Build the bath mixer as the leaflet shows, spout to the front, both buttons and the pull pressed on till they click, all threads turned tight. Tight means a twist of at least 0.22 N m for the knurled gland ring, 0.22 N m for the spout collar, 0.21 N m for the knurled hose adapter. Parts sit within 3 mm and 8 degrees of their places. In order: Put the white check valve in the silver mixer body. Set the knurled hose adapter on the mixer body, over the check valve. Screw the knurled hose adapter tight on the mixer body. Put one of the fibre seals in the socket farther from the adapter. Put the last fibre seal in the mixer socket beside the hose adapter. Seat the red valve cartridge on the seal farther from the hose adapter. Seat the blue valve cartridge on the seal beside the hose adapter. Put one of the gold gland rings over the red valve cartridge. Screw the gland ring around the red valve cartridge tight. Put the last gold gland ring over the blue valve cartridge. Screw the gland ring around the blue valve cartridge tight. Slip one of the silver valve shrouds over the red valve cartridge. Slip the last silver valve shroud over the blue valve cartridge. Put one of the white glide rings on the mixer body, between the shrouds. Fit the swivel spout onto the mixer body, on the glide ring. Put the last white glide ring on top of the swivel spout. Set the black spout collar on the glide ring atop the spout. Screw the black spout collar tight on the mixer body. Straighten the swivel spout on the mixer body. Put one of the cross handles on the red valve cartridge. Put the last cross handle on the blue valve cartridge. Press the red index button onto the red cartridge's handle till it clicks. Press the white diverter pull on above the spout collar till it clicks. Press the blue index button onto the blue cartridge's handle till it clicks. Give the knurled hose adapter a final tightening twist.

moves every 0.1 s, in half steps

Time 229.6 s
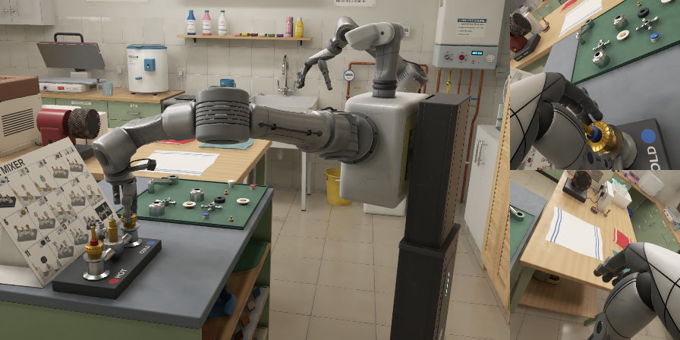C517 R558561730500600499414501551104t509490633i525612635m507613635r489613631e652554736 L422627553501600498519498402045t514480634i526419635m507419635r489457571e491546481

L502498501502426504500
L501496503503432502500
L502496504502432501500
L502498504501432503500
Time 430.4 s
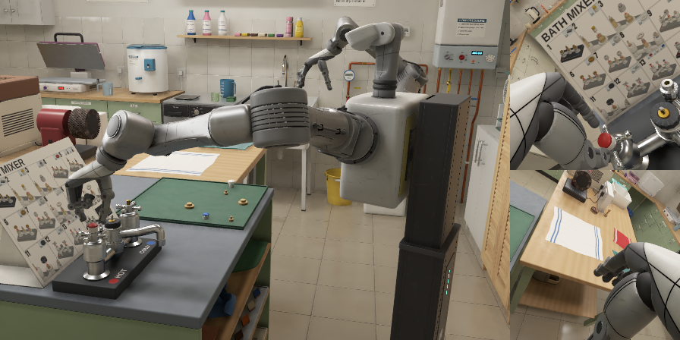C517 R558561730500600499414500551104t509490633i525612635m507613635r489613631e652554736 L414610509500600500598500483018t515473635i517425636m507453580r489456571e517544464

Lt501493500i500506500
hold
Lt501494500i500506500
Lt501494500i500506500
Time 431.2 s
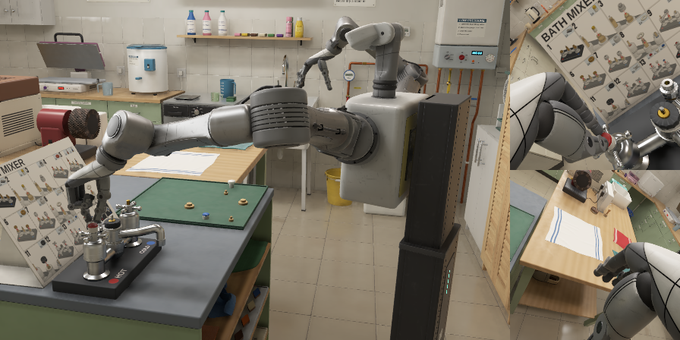C517 R558561730500600499414500551104t509490633i525612635m507613635r489613631e652554736 L414610509500600500598500483000t517458635i518440636m507453580r489456571e517544464

Lt501495500i501506500
Lt501495498i501506498
L503504499t501490497i501510497m500500497r500500497
L503512499t501491497
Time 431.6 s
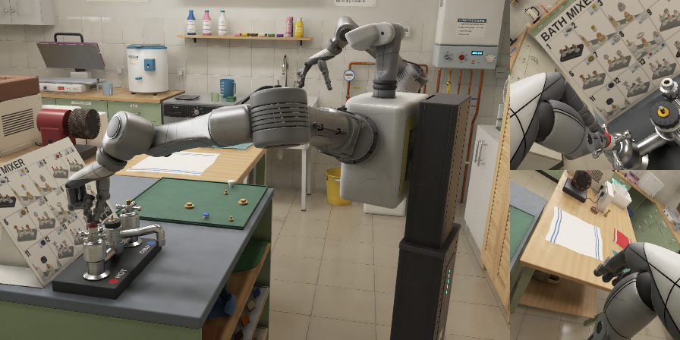C517 R558561730500600499414500551104t509490633i525612635m507613635r489613631e652554736 L414611509500600500598500483000t518455634i518443636m507453578r489456570e517544464

L503514499t501495499i501506499m500500496r500500497
L503516499t501493498i501507498m500500497r500500497
L501522498t501491497i501509497m500500497
L503528499t501492498i501506498r500499498
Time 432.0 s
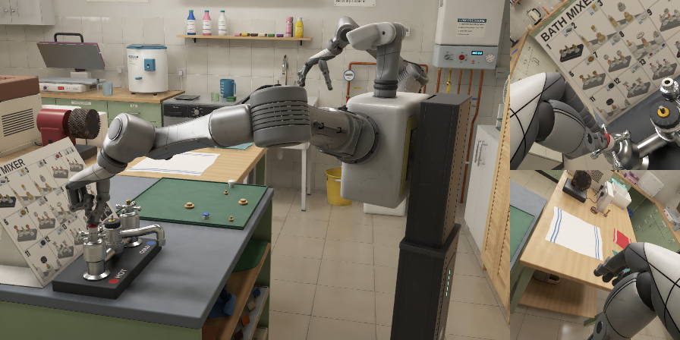C517 R558561730500600499414500551104t509490633i525612635m507613635r489613631e652554736 L414611509499600500598501483000t517456635i518445636m507453574r489456566e517544464

Lt501489497i501508497m500500498r500499498
Lt501490497
Lt501490497
Lt501490497
Lt501490497
L504520498t501490497
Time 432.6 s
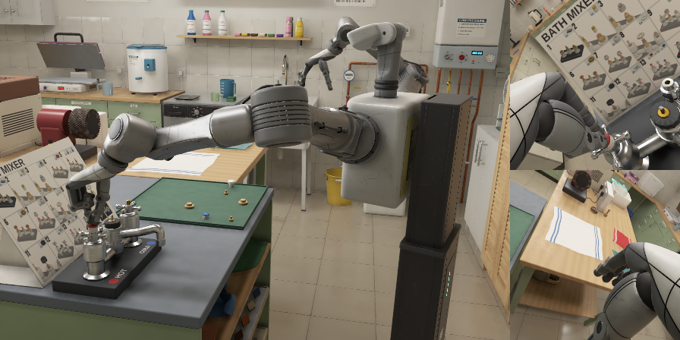C517 R558561730500600499414500551104t509490633i525612635m507613635r489613631e652554736 L414611509498600500598502483000t517456635i518444636m507453573r489455564e517544464

L504510498t501490497
L501502498t501490497
L503494499t501490497
L504492498t501492497i501507498m500500501r500500501
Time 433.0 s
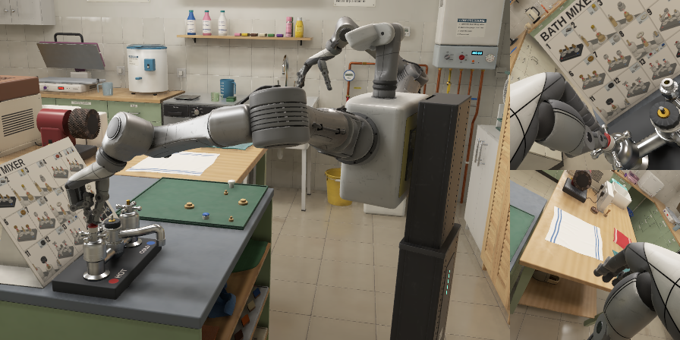C517 R558561730500600499414500551104t509490633i525612635m507613635r489613631e652554736 L414611509500600500598500483000t517455635i518444636m507453573r489455564e517544464

Lt501492497
Lt501492497i502509497
Lt501491497
L502498501t501490497i501509497m500500499r500500499
Lt501488496i501511496m500499498r500499498
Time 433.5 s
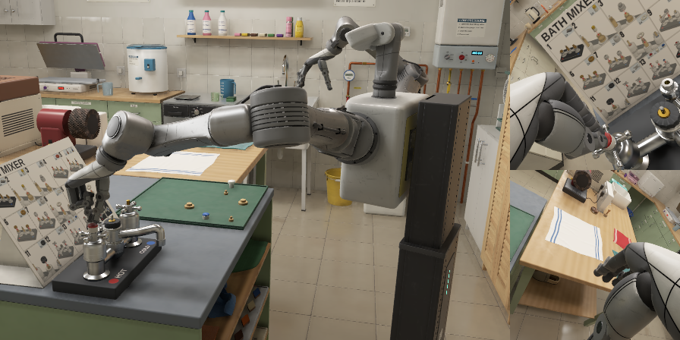C517 R558561730500600499414500551104t509490633i525612635m507613635r489613631e652554736 L414610509500600500598500483000t518455635i518444636m507453574r489455565e517544464

Lt501489496m500499497r500499498
Lt500493497i501507497m500500499r500500499
Lt499505499i500495500m500501504r500501504
Lt497516499i498481501m500500507r500502507
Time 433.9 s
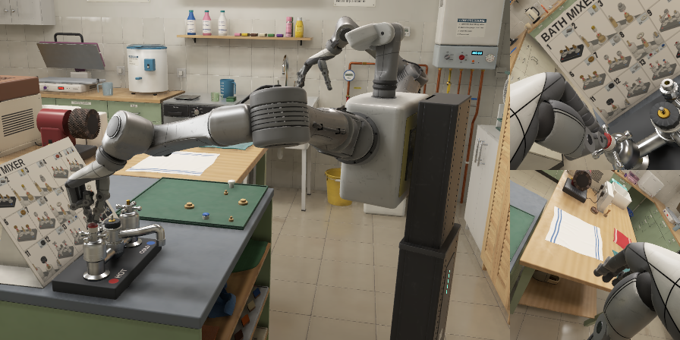C517 R558561730500600499414500551104t509490633i525612635m507613635r489613631e652554736 L414610509500600500598500483000t517456634i518443636m507453573r489455564e517544464

Lt497518500i498482500m499500507r500501507
Lm500500502
Lm500500502
Lt500501500
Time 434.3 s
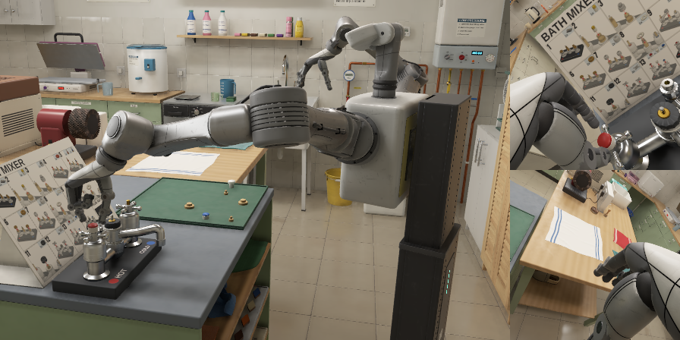C517 R558561730500600499414500551104t509490633i525612635m507613635r489613631e652554736 L414610509500600500598500483018t515473634i516425636m507453579r489456571e517544464

hold
L503506499
L503514499
L502520501
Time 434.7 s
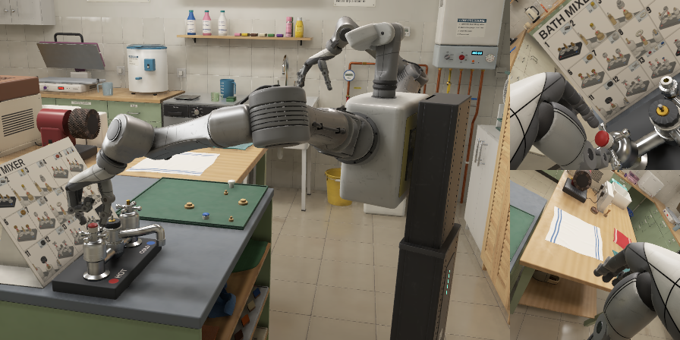C517 R558561730500600499414500551104t509490633i525612635m507613635r489613631e652554736 L414613509500600500598500483018t515473634i516425636m507453580r489456571e517544464

L500520500
L500512500
L503504499
hold
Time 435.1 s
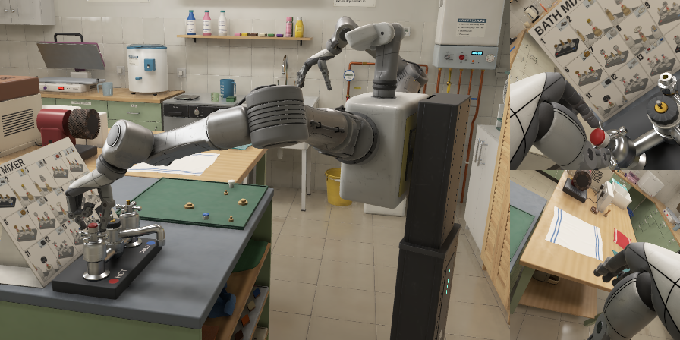C517 R558561730500600499414500551104t509490633i525612635m507613635r489613631e652554736 L414615509500600500598500483018t515473634i516425636m507453580r489456571e516544464

L503498499i500501500
Lt501496500i500504500
Lt501495500i500505500
Li500505500
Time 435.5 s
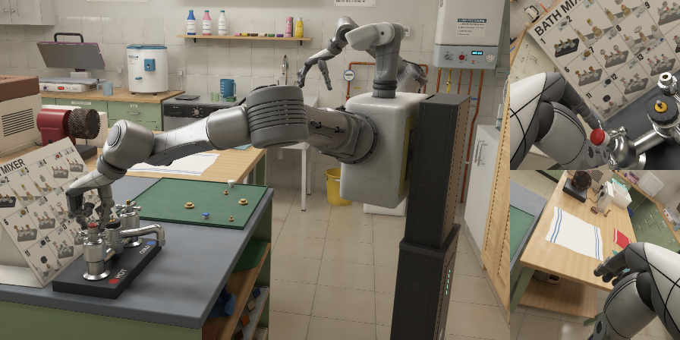C517 R558561730500600499414500551104t509490633i525612635m507613635r489613631e652554736 L414615509500600500598500483012t515469634i516429636m507453580r489456571e516544464

Lt500496500i500505500
Li500505500
Lt501497500i501505500
Lt500499500i500502500
Lt501493498i501508497m500500499r500500499
